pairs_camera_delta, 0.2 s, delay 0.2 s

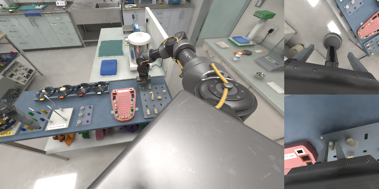R 11 -55 911, 0 62 78, 99 -12 9, 24. L -310 108 238, 0 62 78, 69 -57 45, 110. Base. Head -47 52. Camera 717, 0 -62 -78

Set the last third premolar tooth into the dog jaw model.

R: position x=-1 y=+0 z=+0 grip=-24 | L: position x=+0 y=+0 z=+0 | base forward=+0 left=+0 turn_left=+0.0
